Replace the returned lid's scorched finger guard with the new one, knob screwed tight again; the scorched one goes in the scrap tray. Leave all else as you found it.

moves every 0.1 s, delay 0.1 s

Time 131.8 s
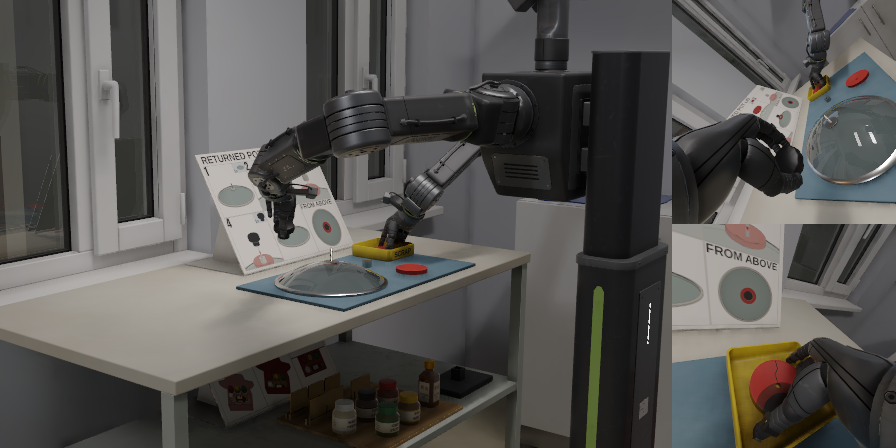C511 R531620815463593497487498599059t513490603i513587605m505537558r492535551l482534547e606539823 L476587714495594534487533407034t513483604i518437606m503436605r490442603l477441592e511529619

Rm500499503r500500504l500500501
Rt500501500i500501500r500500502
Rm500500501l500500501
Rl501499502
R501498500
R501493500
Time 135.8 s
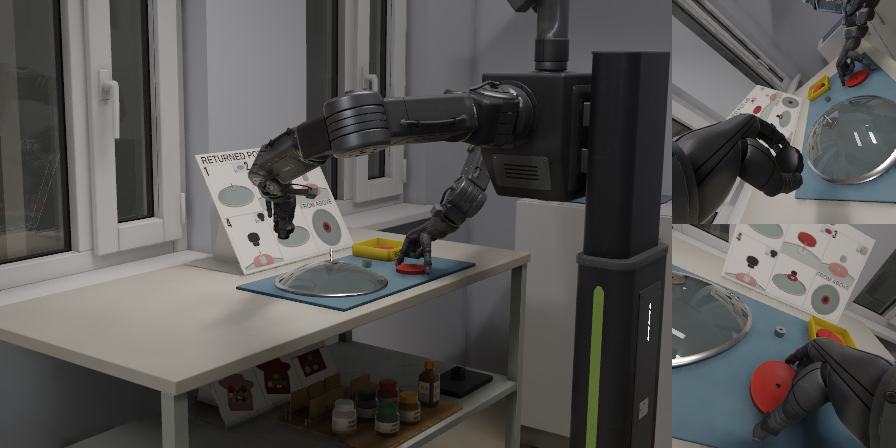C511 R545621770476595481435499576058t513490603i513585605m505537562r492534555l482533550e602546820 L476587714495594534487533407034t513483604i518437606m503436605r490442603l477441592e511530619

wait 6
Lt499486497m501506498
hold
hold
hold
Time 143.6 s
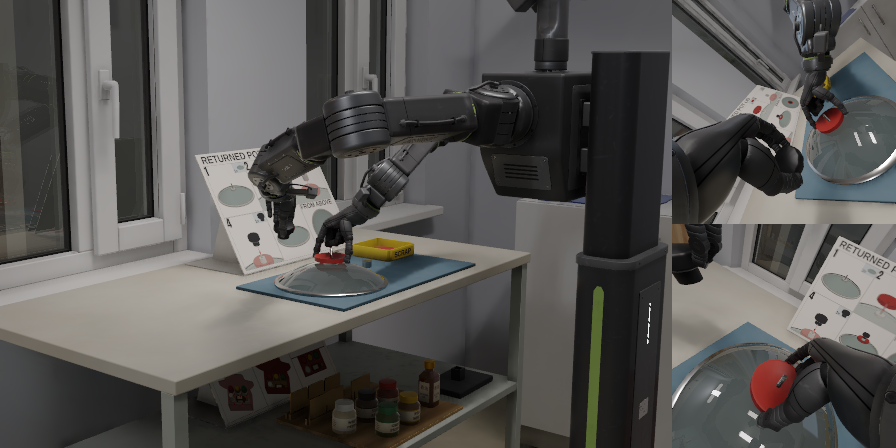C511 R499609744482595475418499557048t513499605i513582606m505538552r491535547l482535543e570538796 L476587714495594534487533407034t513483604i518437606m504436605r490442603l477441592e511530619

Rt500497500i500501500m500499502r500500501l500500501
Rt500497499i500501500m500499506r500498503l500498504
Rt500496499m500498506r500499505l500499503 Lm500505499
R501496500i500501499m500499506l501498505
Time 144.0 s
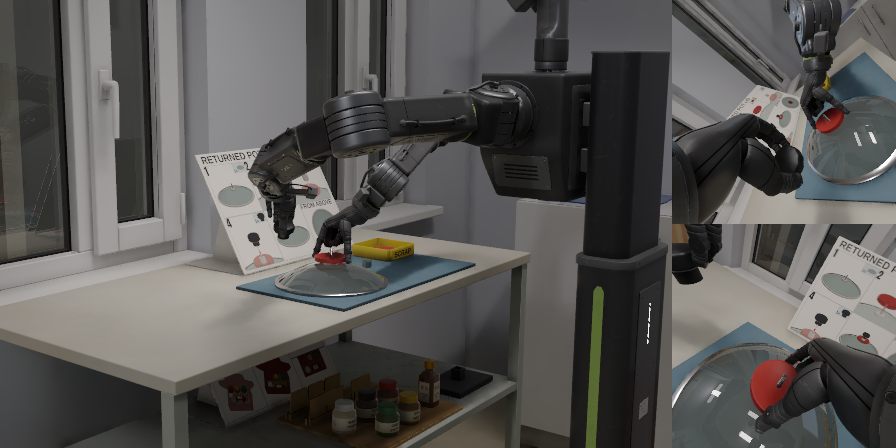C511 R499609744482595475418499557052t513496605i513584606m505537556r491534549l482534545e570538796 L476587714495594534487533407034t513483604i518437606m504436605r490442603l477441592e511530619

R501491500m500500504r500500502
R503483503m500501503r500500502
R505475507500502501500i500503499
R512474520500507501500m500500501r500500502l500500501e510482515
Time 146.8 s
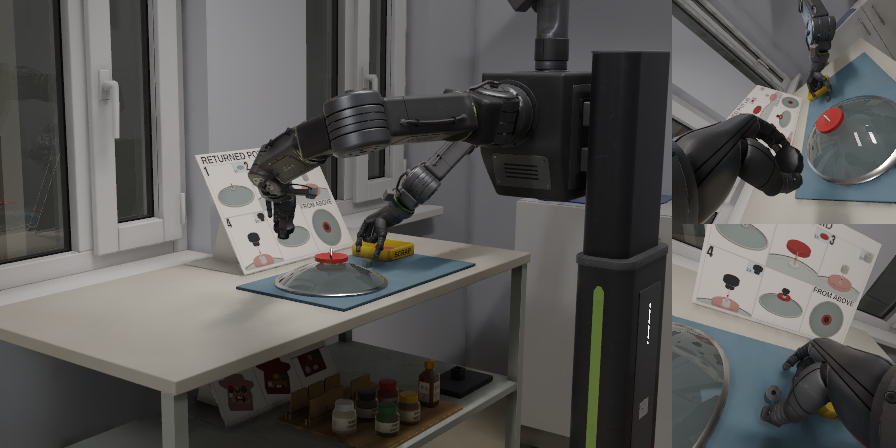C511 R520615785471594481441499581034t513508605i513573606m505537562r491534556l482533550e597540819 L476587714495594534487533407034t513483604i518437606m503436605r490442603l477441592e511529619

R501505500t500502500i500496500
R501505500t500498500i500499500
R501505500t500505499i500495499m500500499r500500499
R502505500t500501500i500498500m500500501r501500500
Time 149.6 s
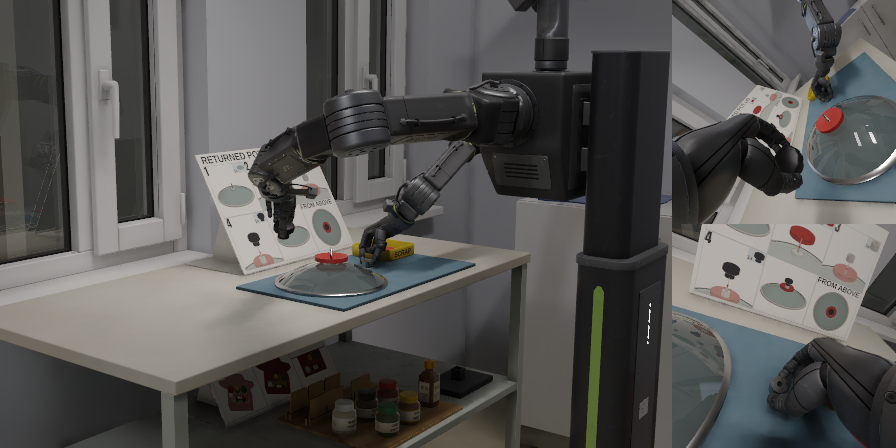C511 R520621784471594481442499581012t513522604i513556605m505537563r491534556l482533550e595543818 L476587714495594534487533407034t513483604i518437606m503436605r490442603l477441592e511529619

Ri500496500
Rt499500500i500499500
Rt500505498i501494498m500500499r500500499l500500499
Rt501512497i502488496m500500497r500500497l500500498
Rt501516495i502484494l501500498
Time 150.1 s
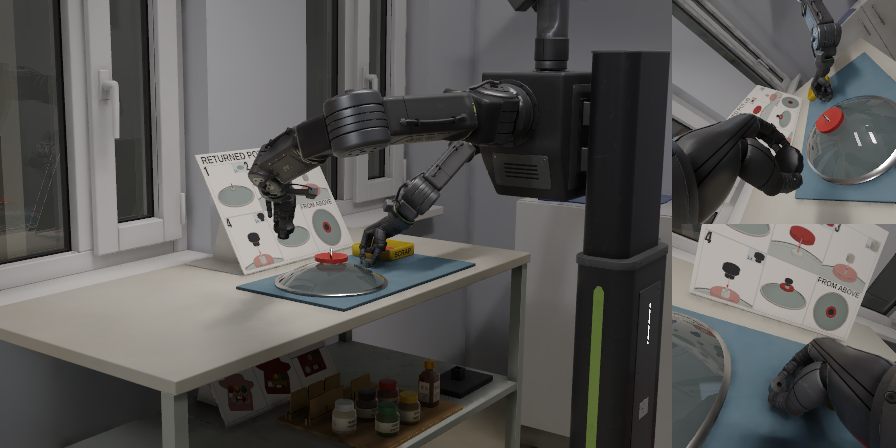C511 R520621784471594481442499581009t513524604i513553605m505537562r491534555l482533550e595543818 L476587714495594534487533407034t513483604i518437606m503436605r490442603l477441592e511529619

Ri502486495m500500497l501500498
Rt501515495i502485495m500500497r500500498l501501498
Rr500500498
Rm500500497r500500498l500500498
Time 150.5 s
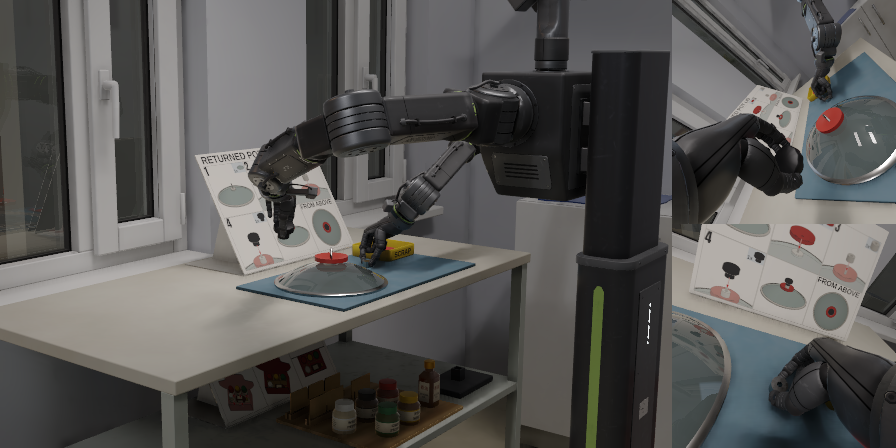C511 R520621784471594481442499581007t513525604i513553605m505537559r491534552l482533547e595543818 L476587714495594534487533407034t513483604i518437606m503436605r490442603l477441592e511529619

Rr500500498l500500498
hold
Rm500500498r500501498l500500498
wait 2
R502496500m500500498r500501498l500501499
R502492500
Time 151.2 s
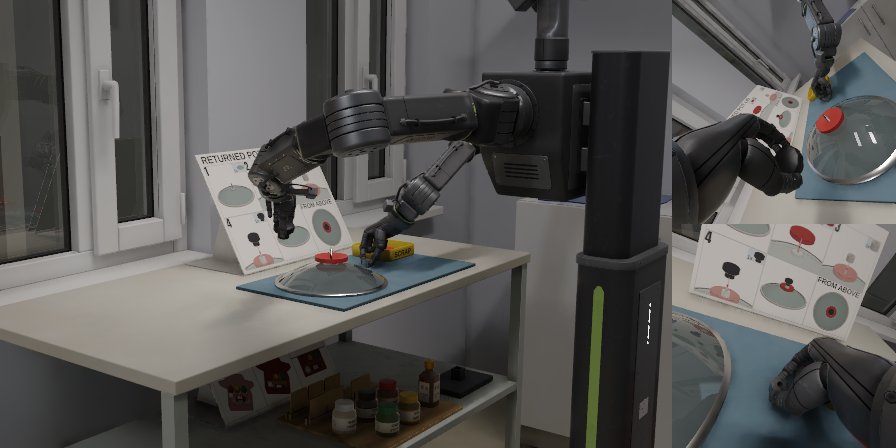C511 R520621784471594481442499581007t513525604i513553605m505537555r492534549l482533544e595543818 L476587714495594534487533407034t513483604i518437606m503436605r490442603l477441592e511529619

R501482499
R499471497500499500500e501482504
R495460489500497500500e496474502
R489453478500493500500e488469497
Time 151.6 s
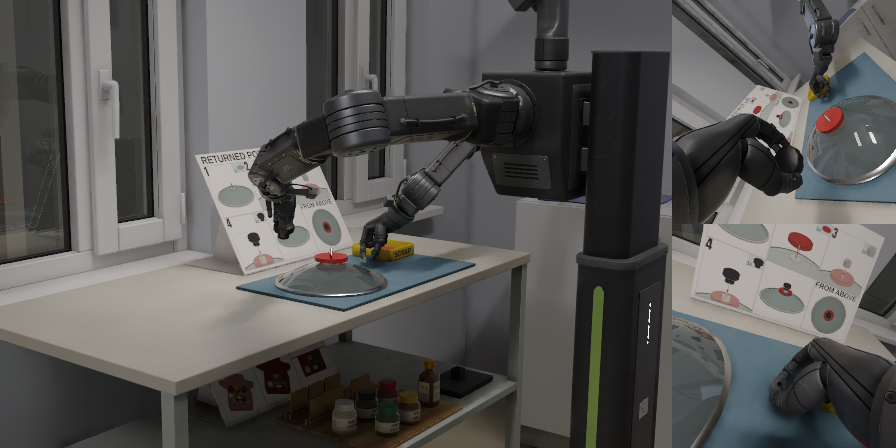C511 R520616784471594481442499581007t513525604i513553605m505537553r492535547l482534543e596541819 L476587714495594534487533407034t513483604i518437606m503436605r490442603l477441592e511529619

R483451465500490500500
R477453454500488500500
R474460447500486500500e468479479
R472470444500486500500e465485474
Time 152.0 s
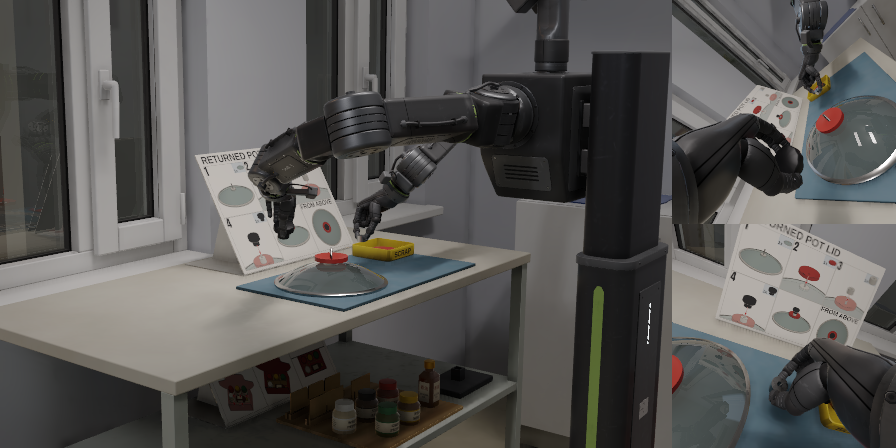C511 R515602775473594479435498576007t513525604i513553605m505537553r492535547l482534543e591532817 L476587714495594534487533407034t513483604i518437606m503436605r490442603l477441592e511530619

R472481443500486500500e464491471
R472491443499487500500e464498468
R473498447499488501500e467503468
R477504453499489501500e472507470
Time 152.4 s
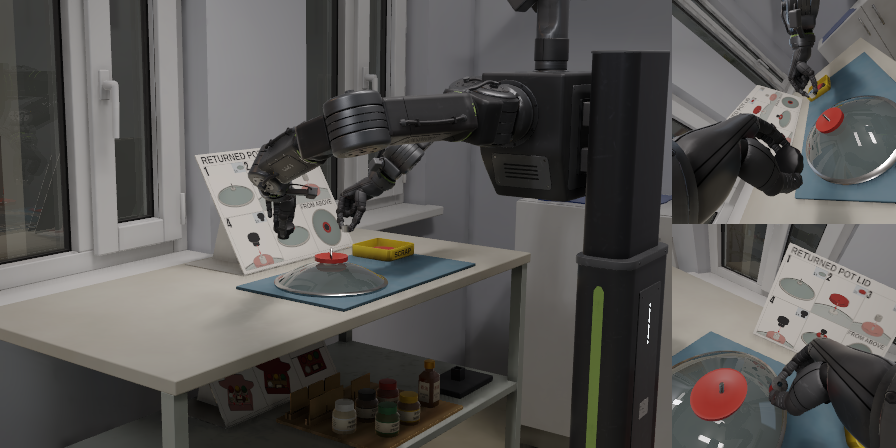C511 R506595758477594475424499566007t513525604i513553605m505537553r492535547l482534543e580528808 L476587714495594534487533407034t513483604i518437606m503436605r490442603l477441592e511529619

R483508464500491501500
R490511477
R496510489
R499507496
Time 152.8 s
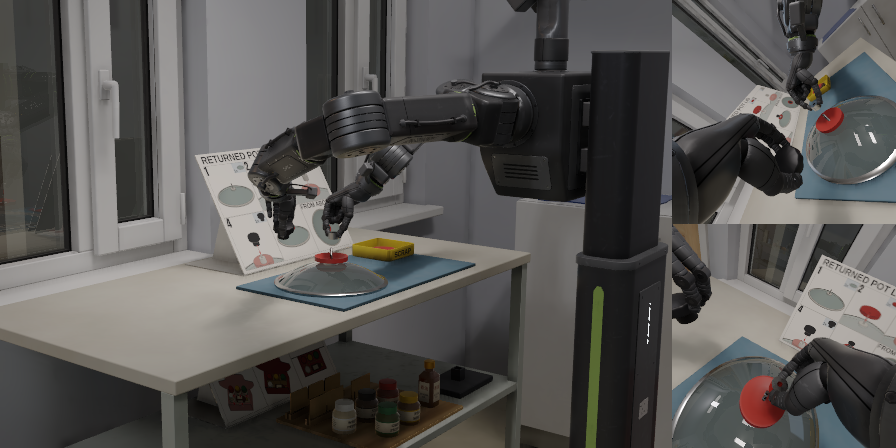C511 R500597745479594473418499557007t513525604i513553605m505537553r492535547l482534543e573530800 L476587714495594534487533407034t513483604i518437606m503436605r490442603l477441592e511529619

hold
hold
hold
hold
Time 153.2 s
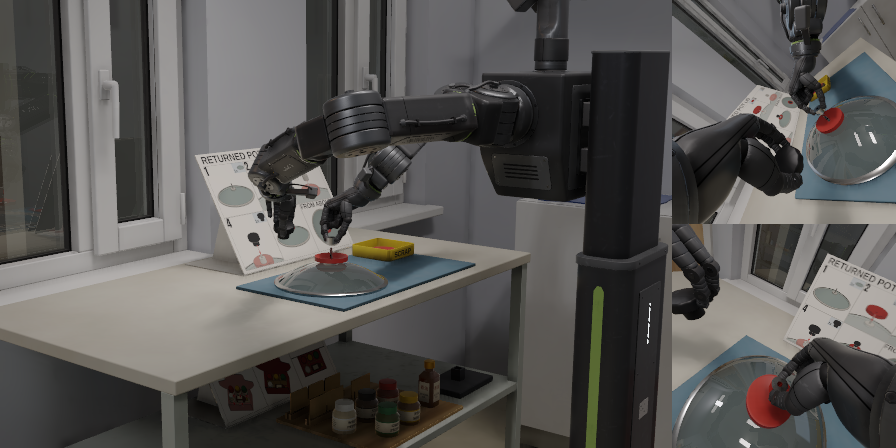C511 R499599744479594472418499557007t513525604i513553605m505537553r492535547l482534543e572532799 L476587714495594534487533407034t513483604i518437606m503436605r490442603l477441592e511529619

hold
hold
R501502501
R500504501
R500504501
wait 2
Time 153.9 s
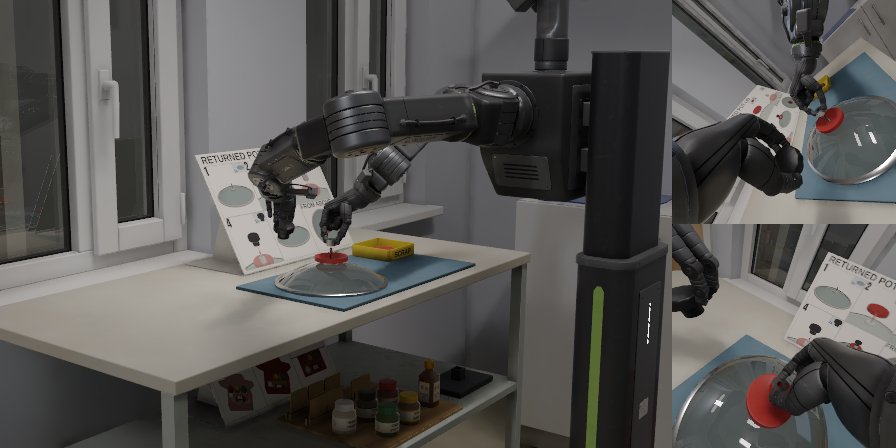C511 R499600744479594472418499557007t513525604i513553605m505537553r492535547l482534543e572533799 L476587714495594534487533407034t513483604i518437606m503436605r490442603l477441592e511529619

hold
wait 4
R501500500 Lt501485497m501504500
R501501500
R501502500
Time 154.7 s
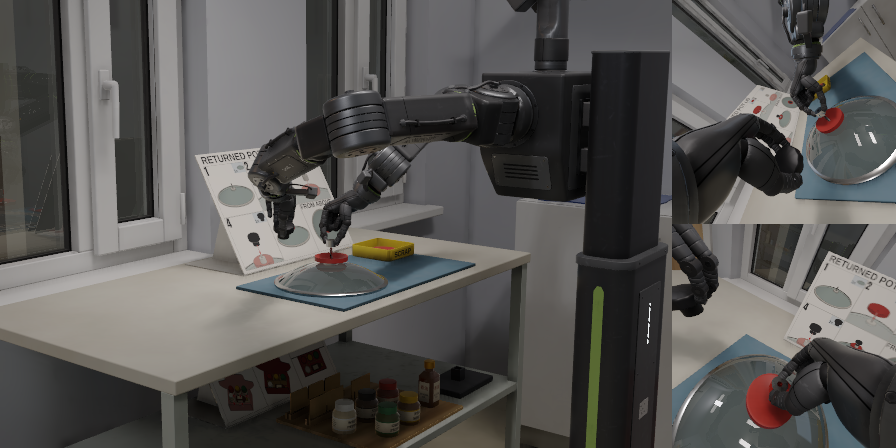C511 R499600744479594472418499557007t513525604i513553605m505537553r492535547l482534543e572533799 L476587714495594534487533407034t513483604i518437606m503436605r490442603l477441592e511529619

R501503500
R502504500
hold
R502502500
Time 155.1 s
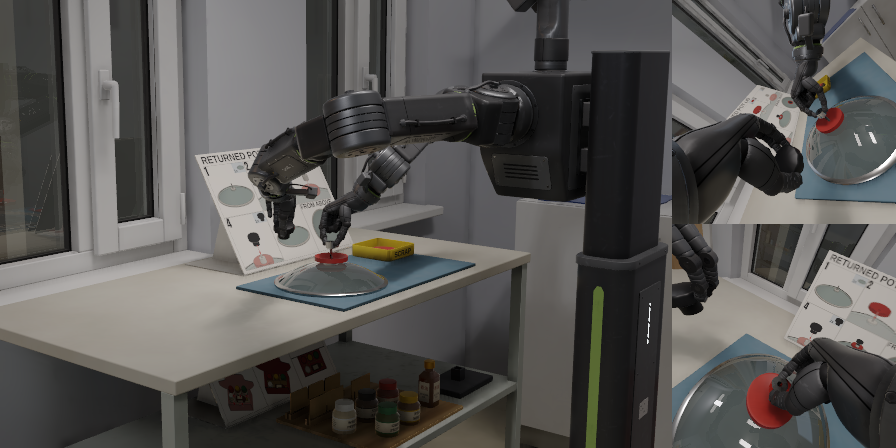C511 R499601744479594472418498557007t513525604i513553605m505537553r492535547l482534543e572534799 L476587714495594534487533407034t513483604i518436606m504435606r490442603l477441592e511529619

hold
hold
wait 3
R501502500
R501506500
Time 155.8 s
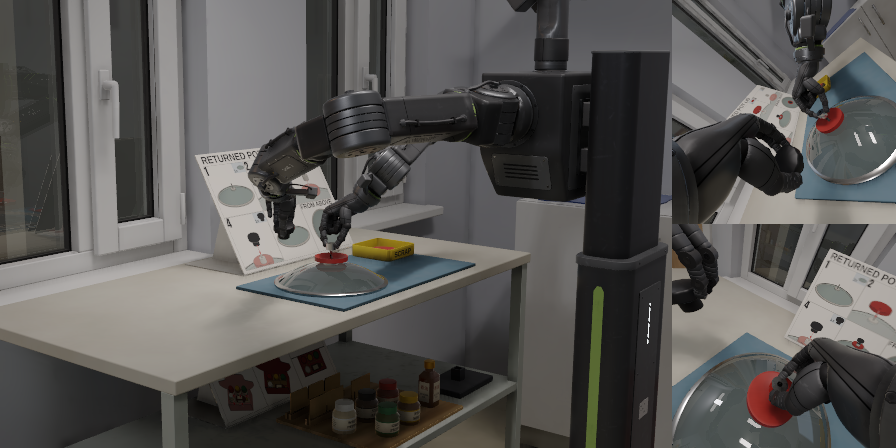C511 R499602744479594472418498557007t513525604i513553605m505537553r492535547l482534543e572534799 L476587714495594534487533407034t513483604i518436606m504435606r490442603l477441592e511529619

R501510500
R501512500
R501511500
R502509500
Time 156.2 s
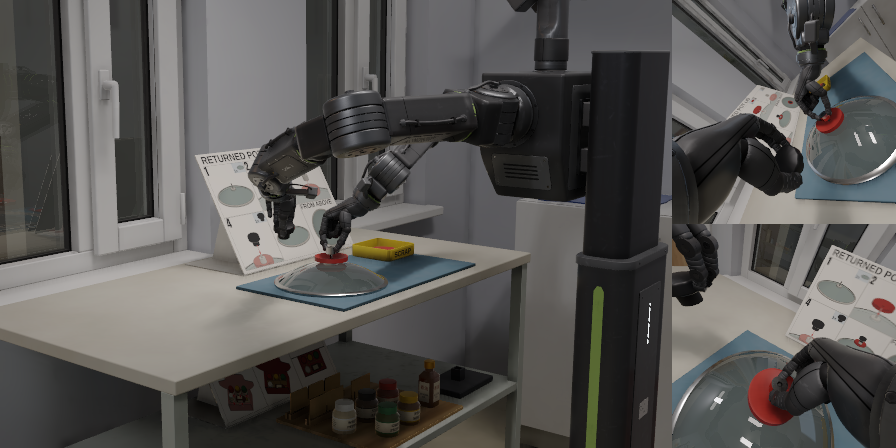C511 R499605744479594472418499557007t513525604i513553605m505537553r492535547l482534543e572536798 L476587714495594534487533407034t513483604i518436606m504435606r490442603l477441592e511529619

Re498502497 Lt501486497m500506499
hold
R501500500
hold
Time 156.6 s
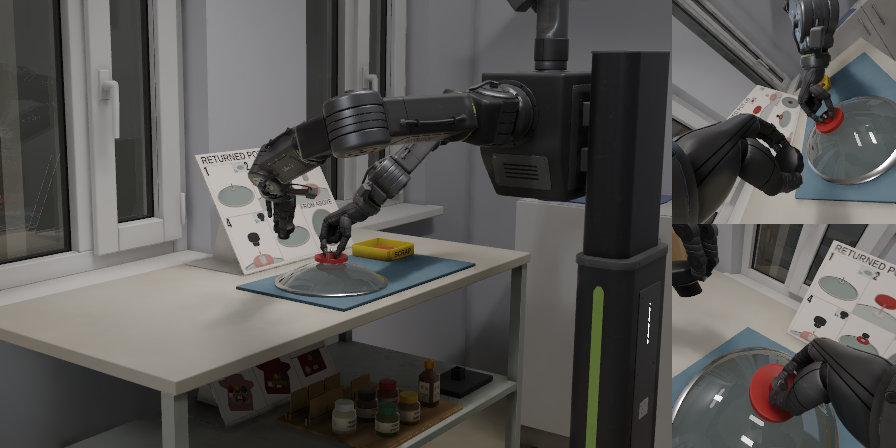C511 R499607744479594472418499557007t513525604i513553605m505537553r492535547l482534543e572538798 L476587714495594534487533407034t513483604i518436606m504435606r490442603l477441592e511529619

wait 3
Rt501507498i501492498
Rt500501500i500500501
Rt500499500i500501500
Rt500499500i500502500
Rt500498500i500502499
Rt500497500i500502500
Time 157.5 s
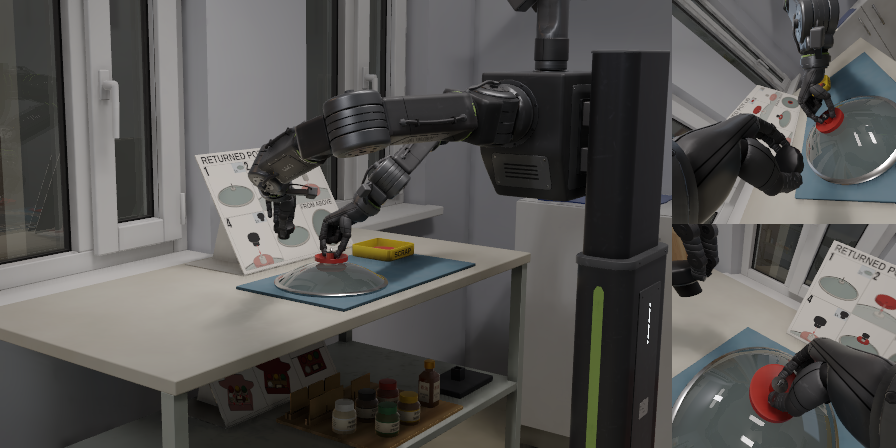C511 R499607744479594472418499557010t513523604i513555605m505537553r492535547l482534543e571537797 L476587714495594534487533407034t513483604i518436606m503435606r490442603l477441592e511529619

Rt500494500i500505500m500500503r500499503l500500501
Rt500495500i500505500m500500505l501499504
Rm500499506r500498504
Ri500502500m500500505r500499505l500499502
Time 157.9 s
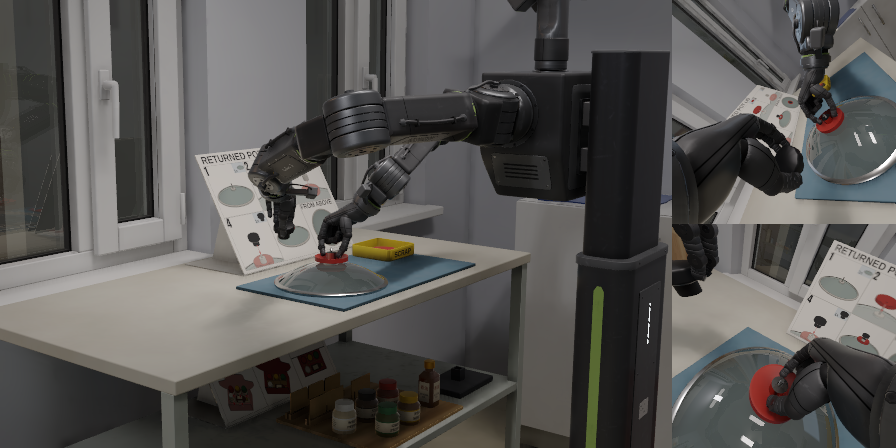C511 R499607744479594472418499557017t513519604i513560605m505537557r492534550l482534545e571537797 L476587714495594534487533407034t513483604i518436606m503435606r490442603l477441592e511529619

Rt500498500m500500504r500500504l500500501 L502499501499497499500
Rt500498501l500500501 L504499503497491498500
R501497500i500501500m500500502 L506499505495483496500
R501494500t500498501r500500501l500500501 L508499507492476495500
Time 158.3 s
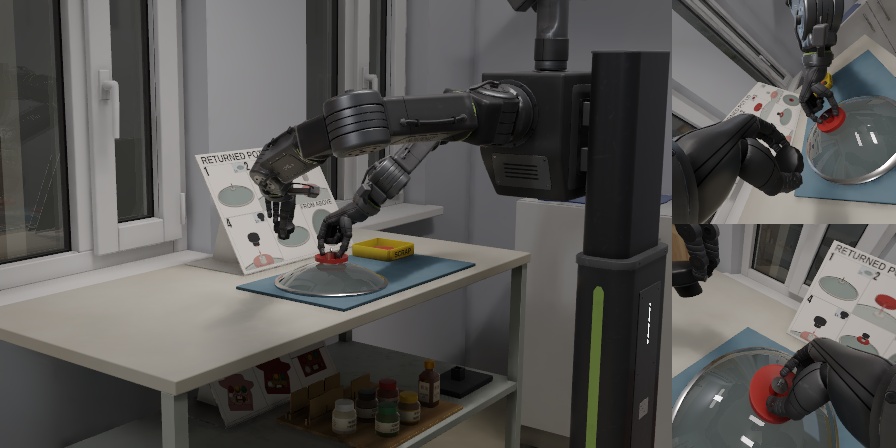C511 R499607744479594472418499557018t513518604i513561605m505536561r492534554l482533547e571537798 L476588714495595532492532405034t513483604i518436606m503435606r490442603l477441592e511529619

R502490500r500500501l500500501 L509498509492471494500t501485496i499509498e500498499
R502487501500499501500l500500501 L510497511491467493500t502482495i499511498m501507498
R503484502501497502500t500501500l500500501e503496503 L509497513491463493500t502480495e493501509
R504481504502496503500l500500501e505486506 L508496514490460493500e487499516
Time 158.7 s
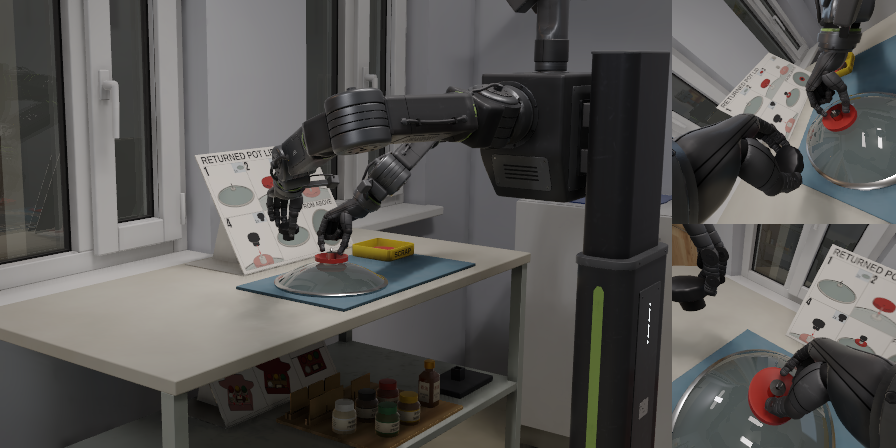C511 R499604744479594472417498556020t513516605i513562605m505536562r492534555l482533548e572536798 L479588716495598520522521405034t513482604i518436606m504435606r490442603l477441592e511528618

R507483507504490506500 L508496516490455493500i499512498
R511489512508483510500 L509496518490449493500
R516495518511474515500l501499501 L512497521492444494500
R520498523514468519500e533500534 L515498524493441495500e465489569
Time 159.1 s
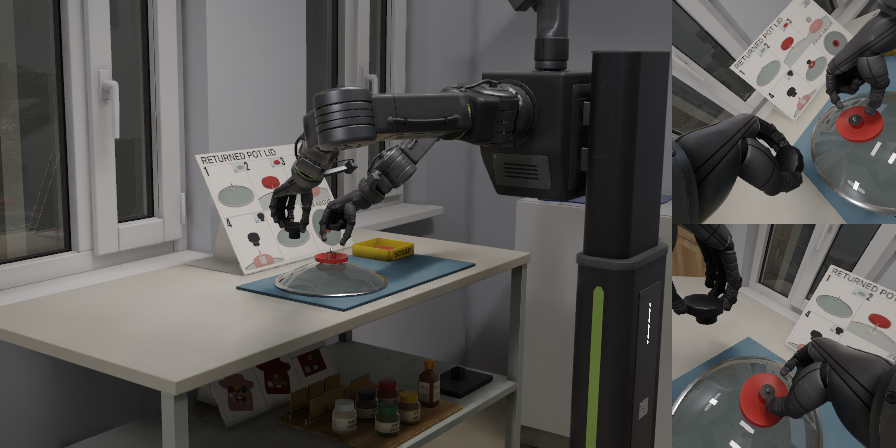C511 R501600747474593476411486543020t513517605i513562605m505536562r492534555l482533549e576532804 L482588721498600504570504429034t513482604i517436606m504435606r490442603l477441592e504527629

R523501525516464521500 L518500526496440496500e468480584
R524504525516464521500 L521501529497440498500e475453603
R524512524516464520500 L522502528498439499500e490433618
R523521523515465520500 L521500527497437501500e508424626
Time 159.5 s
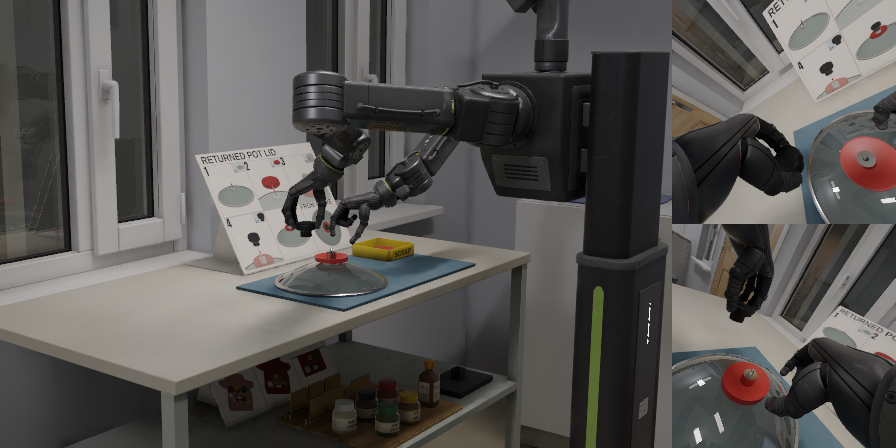C511 R506600754463591479407464508019t513517605i513562605m505536562r492534555l482532550e585533812 L488589729503600502597498476034t513482604i517436606m504435606r490442603l477441592e496522647

R522530522514468518500 L519499526497435503500e525434623
R520535519513472516500 L520499527497435503500e536452613
R515534515510480511500 L520499527498438503500e540470597
R510529510 L520500526499443502500e539483579
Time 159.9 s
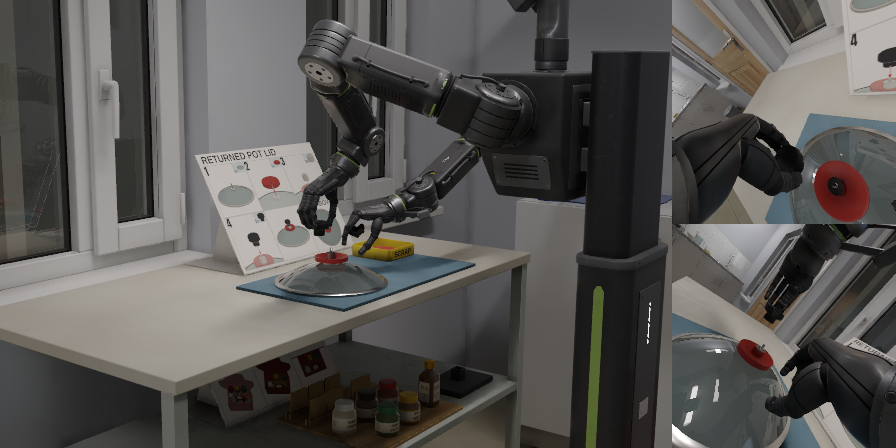C511 R512608760453586478419449472019t513517605i513562605m505536562r492534555l482532550e599545819 L494590737501600500591499542034t513482604i517436606m504435606r490442603l477441592e499502684

R505519505503495503500 L517503521499455501500e530495558
R502510501 L512506515500469500500e520503539
R501504500 L508507508500482500500
hold
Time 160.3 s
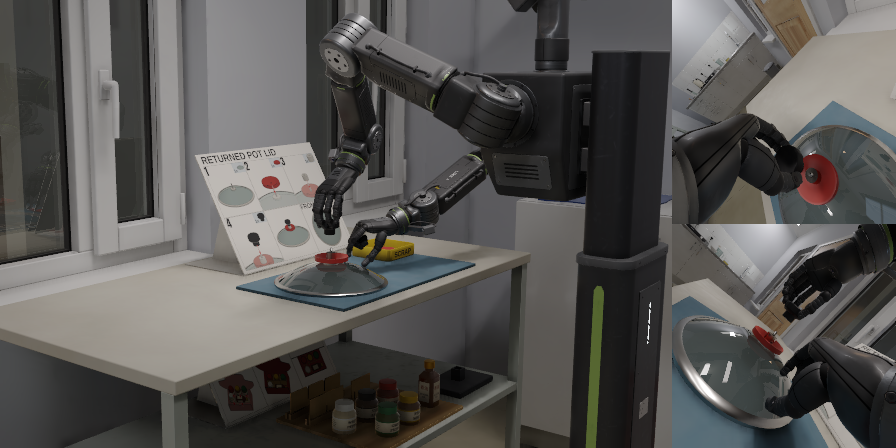C511 R514614762452585478423447464019t513517605i513562605m505536562r492534555l482532550e606555819 L498591744500600500562500579034t513482604i517436606m504435606r490442603l477441592e509498705

hold
Lt500485496i500510498m500507498
Lt500487497i500509498m500506498
hold
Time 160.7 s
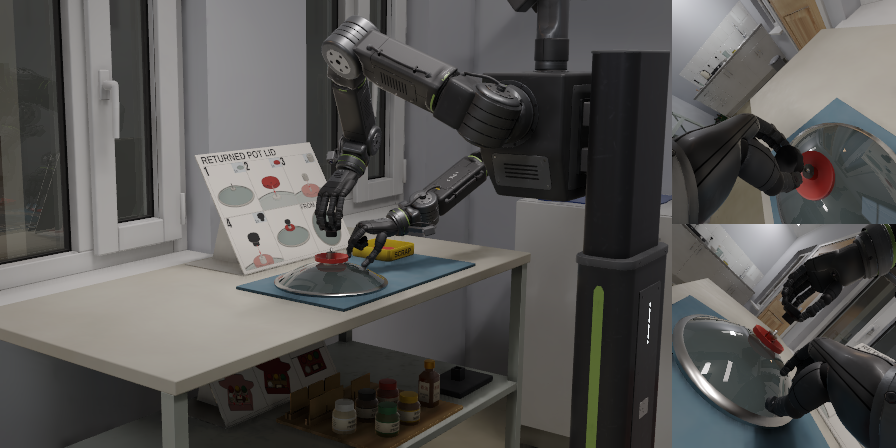C511 R514614763452585478423447464019t513517605i513562605m505536562r492534555l482532550e606555819 L499592744500600500558500582034t513482604i518436606m504435606r490442603l477441592e510499707

Li499508499
hold
hold
hold
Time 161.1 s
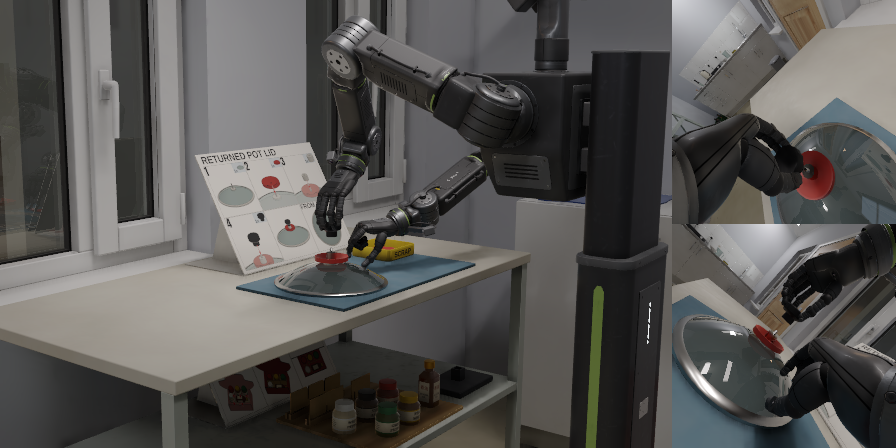C511 R514614763452585478423447465019t513517605i513562605m505536562r492534555l482532550e606556819 L499592744500600500558500582034t513483604i518436606m503435605r490442603l477441592e510499707

hold
R500499498 L500499498
R499499497 L499500498
hold
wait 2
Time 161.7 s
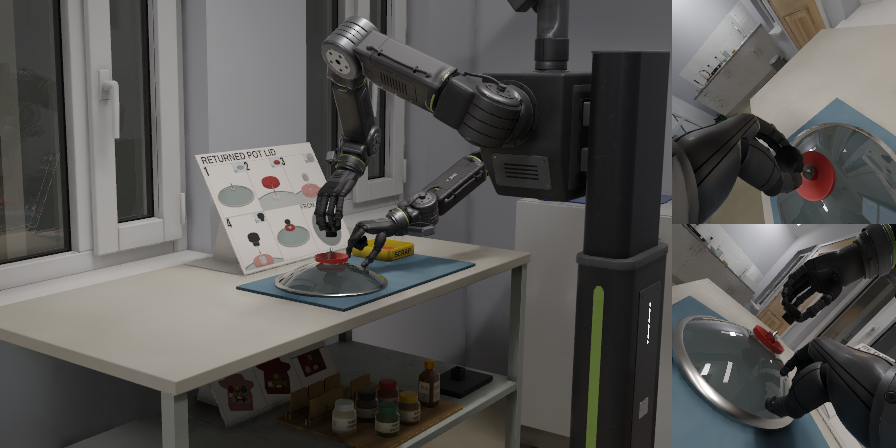C511 R513614762452585478423447464019t513517605i513562605m505536562r492534555l482532550e606555819 L499592744500600500558500581034t513483604i518436606m503435605r490442603l477441592e510499707

hold
L501502499
L501506499
L501510500
L500512500
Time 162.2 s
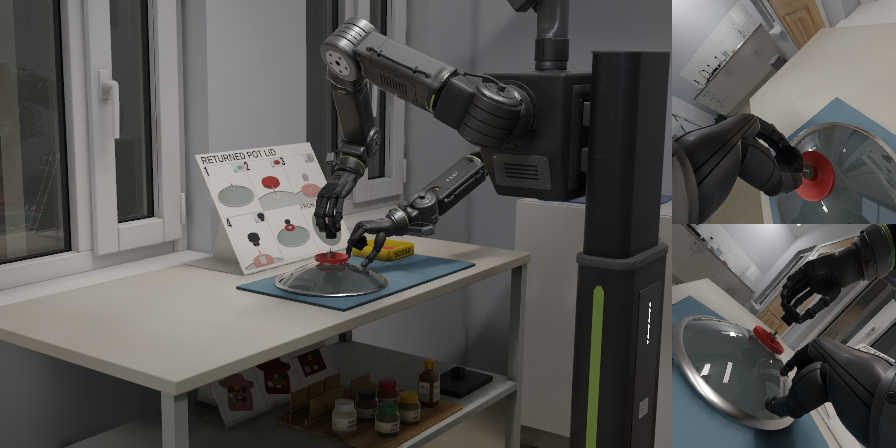C511 R513614762452585478423447464019t513517605i513562605m505536562r492534555l482532550e605555819 L499593744500600500558500582034t513483604i518436606m503435605r490442603l477441592e510500707

L500512500
L500510499
L501507499
hold
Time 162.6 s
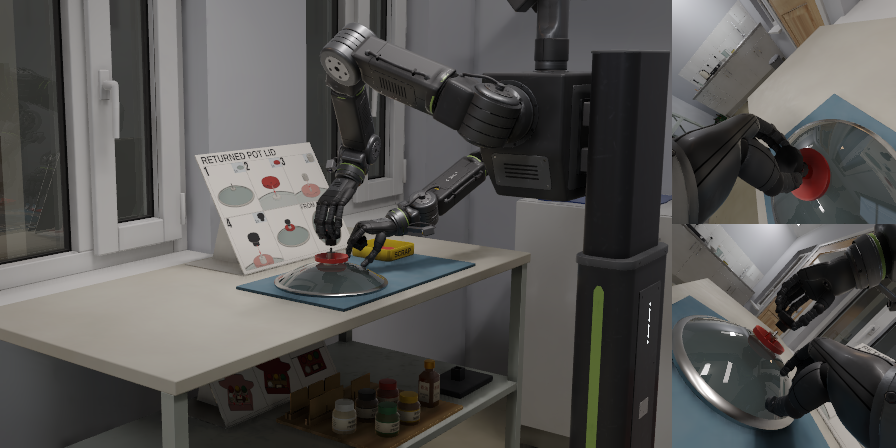C511 R513614762452585478423447464019t513517605i513562605m505536562r492534555l482532550e605555819 L498597744500600500558500581034t513483604i518436606m503435605r490442603l477441592e509503709

L501501499
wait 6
L501501500
L501502500
L501504500
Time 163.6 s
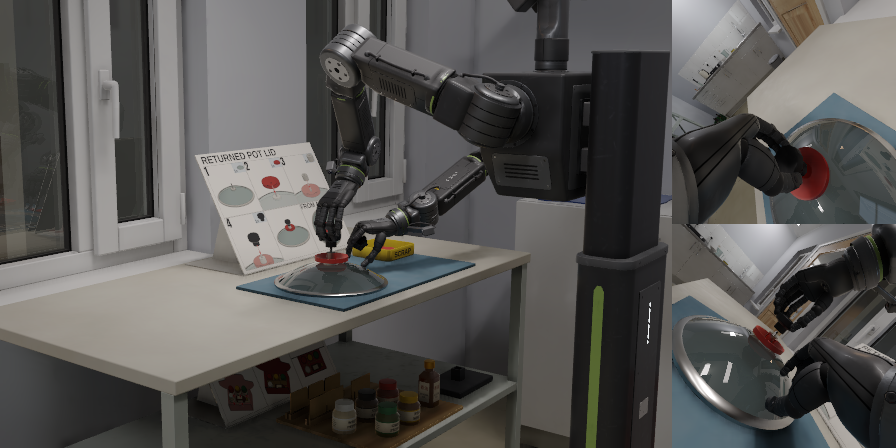C511 R513614762452585478423447464019t513517605i513562605m505536562r492534555l482532550e605555819 L498597744500600500558500581034t513483604i518436606m503435605r490442603l477441592e509503709

L500504499
L500504499
L500504499
hold
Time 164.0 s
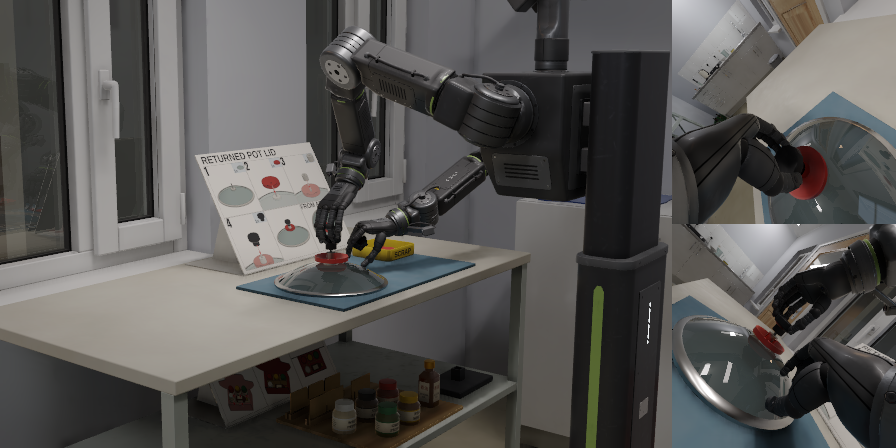C511 R513614762452585478423447464019t513517605i513562605m505536562r492534555l482532550e605555819 L498599744500600500558500582034t513483604i518436606m503435605r490442603l477441592e509504710

hold
hold
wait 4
R501500500 L501500499500508500500
R500502500 L501500499500518500500
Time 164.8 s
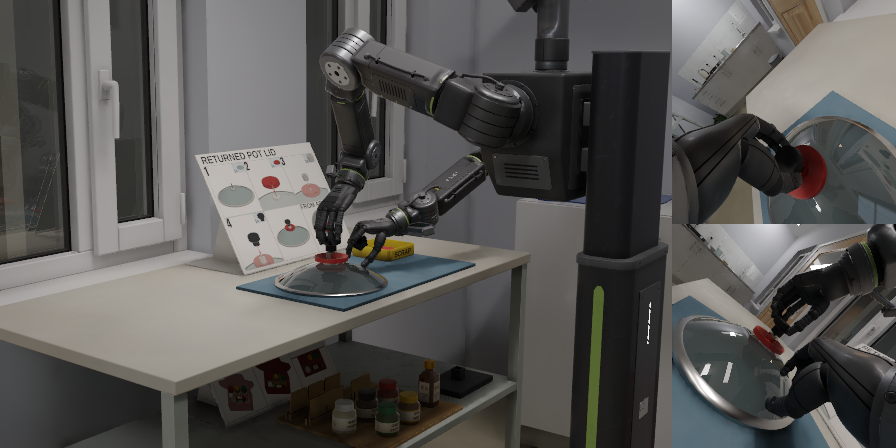C511 R513614762452585478423447464019t513517605i513562605m505536562r492534555l482532550e605555819 L498600745500600500558500582034t512483604i518436606m503435605r490442603l477441592e509505710

R500503500 L501500499500537500500
R500504500 L502500499500554499500e489494478
L502500499500567500500t501486497e483495467
L503500500500573500500t501483496i500510498m500506498e477499456
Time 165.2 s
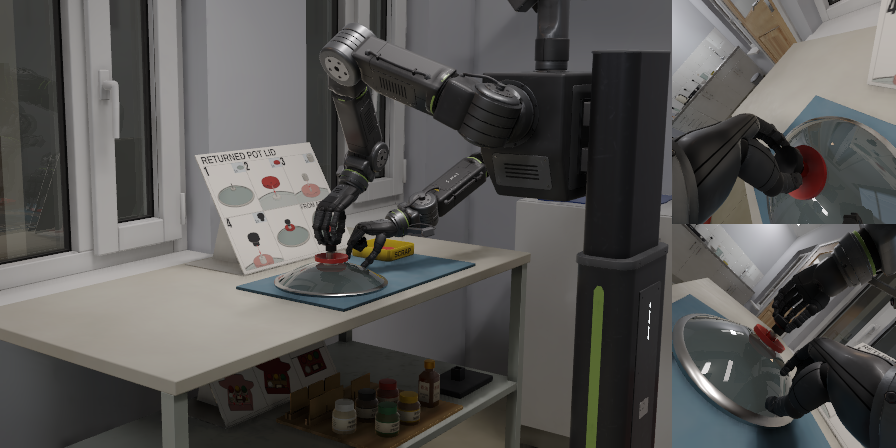C511 R513615762452585478423447464019t513517605i513562605m505536562r492534555l482532550e606556819 L499600745500600500580500560034t513483604i517437606m503436605r490442603l477441592e509502707

Rt500498500 L504500499501576499500t501481495m500507498e470511441
L504500499501577499500t501480495i500510498e464525422
L504500498501577499500e465538409
L503500498501577500500i500511498e473544405
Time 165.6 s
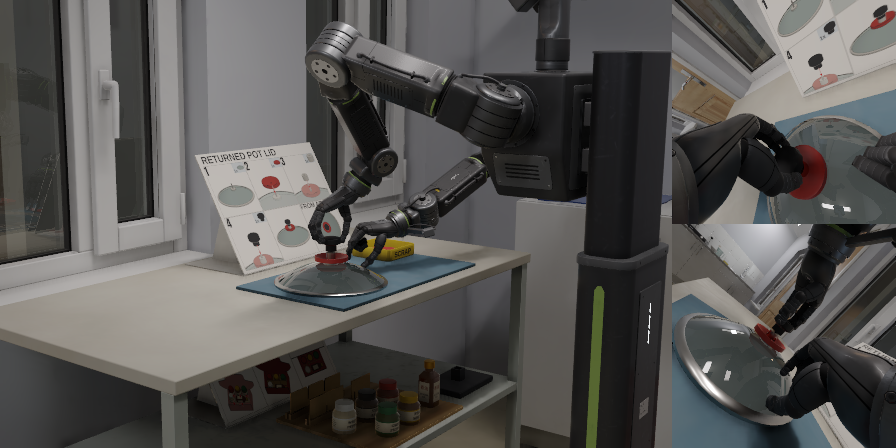C511 R513615762452585478423447464018t513518605i513562605m505536562r492534555l482532550e606556819 L499600745501600499599499486034t513483604i518437606m503436605r490442603l477441592e500504691

Rt500498500 L502500497502577501500e485543412
L501500496502575501500r500503499e494534426
L501500497502563501500e499520449
L500500498502549500500
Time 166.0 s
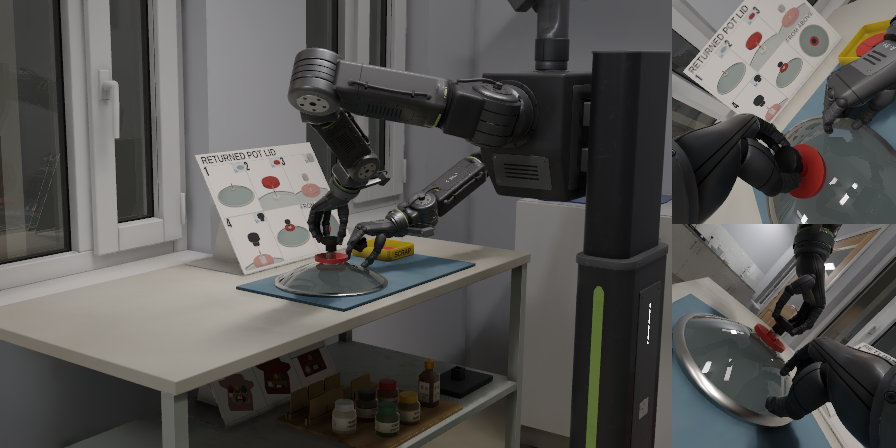C511 R513615762452585478423447464019t513517604i513562605m505536562r492534555l482532550e606556819 L500600744501600498557498418033t511482604i518437606m502435605r489442603l477441592e494516664

Rt499498500 L501500499502537500500
L501500499502531499500
L501500499501529499500e505468522
L499500499501528500500e503480517
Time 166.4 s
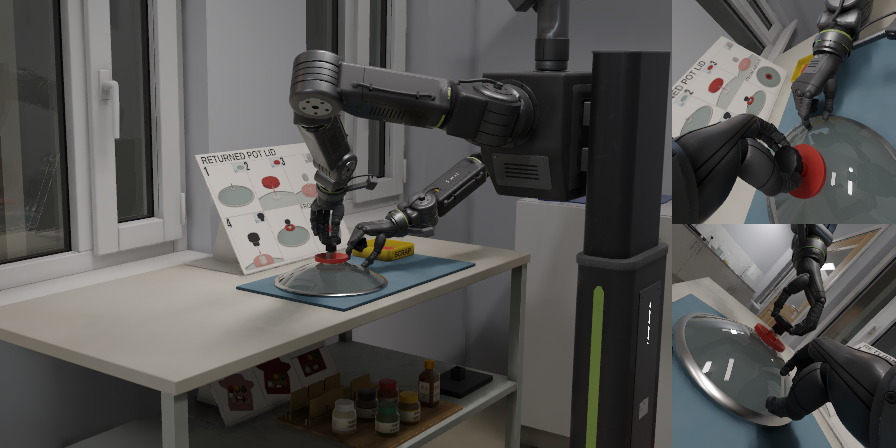C511 R513615762452585478423447464019t513517604i513562605m505536562r492534555l482532550e606556819 L500600743500600499512499401033t511482604i518437606m502435605r489443602l477441592e494514659

Rt499498501 L499500500501527501500
L500500500501528501500
R500501499t499497501 L500500500501529500500e494546481
L500500499500529499500i499511498m501508499r501500500
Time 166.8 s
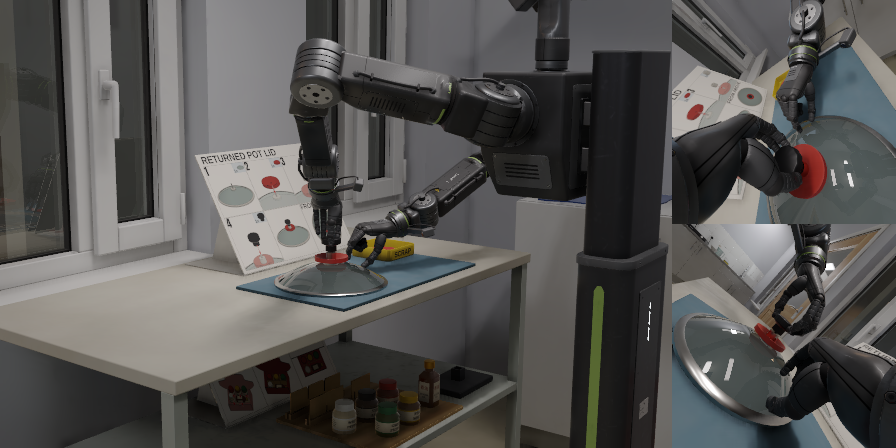C511 R513615762452585478423447464019t512518604i513562605m505536562r492534555l482532550e606556819 L500600743499600499483499401033t513482604i518437606m502436605r489444602l477441592e495512661

L500500499500534498500
L500500499500547499500
L500500498500561499500e496530529
Rt500496500 L500500499500571498500
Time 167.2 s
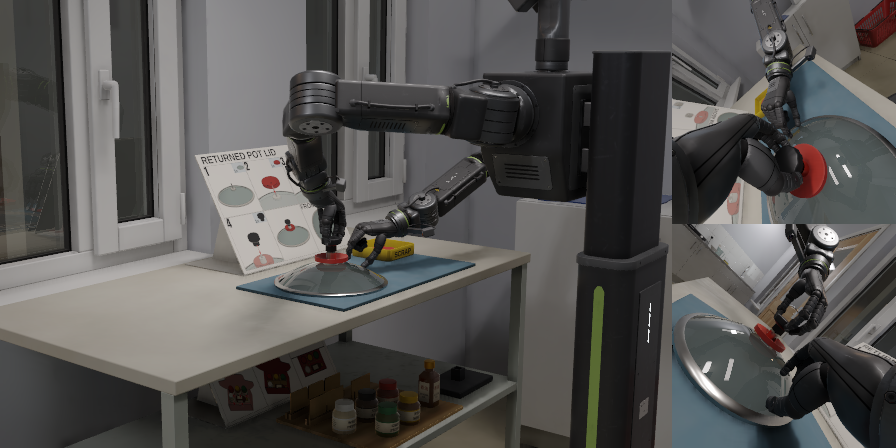C511 R513615762452585478423447464019t512518604i513562605m505536562r492534555l482532550e606556819 L500600743499600499449498414033t514482604i518437606m503436605r490443602l477441592e493525658

L499500499501572498500e499513554
L500500500501564497500
L500500500500550498500e503501546
Rt499496501 L501500500500531499500
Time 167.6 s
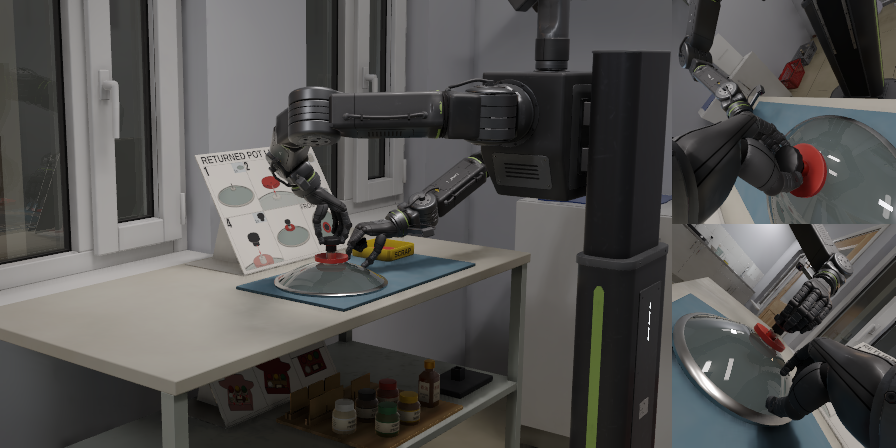C511 R513615762452585478423447464019t513517604i513562605m505536562r492534555l482532550e606556819 L499600743499600500405499470033t514482604i518437606m503436605r490443602l477441592e492530671

hold
hold
Lt499481495m501507498r499501500
L501500499499501500500
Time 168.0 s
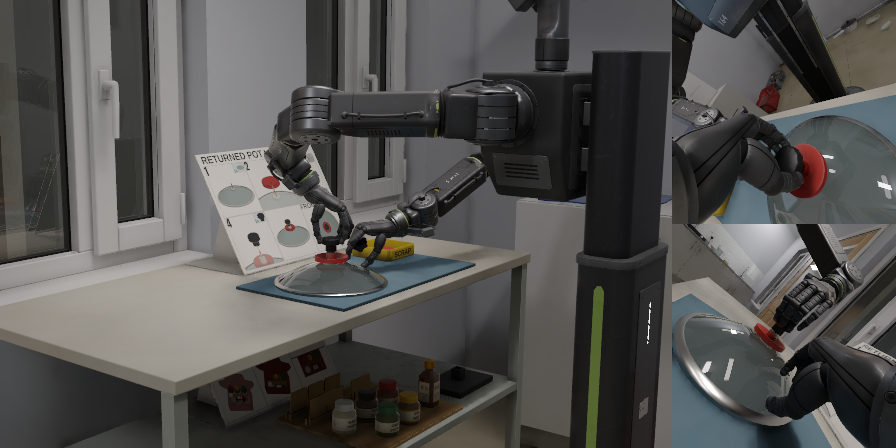C511 R513615762452585478423447464019t513517604i513562605m505536562r492534555l482532550e606556819 L499600743500600501400500496033t514483604i518437606m503436605r490443602l477441592e493530678

hold
hold
Rt499495500 L502500500t499488498i499506499m501504499
L502500500500499499500t500498500i500501500m500501500
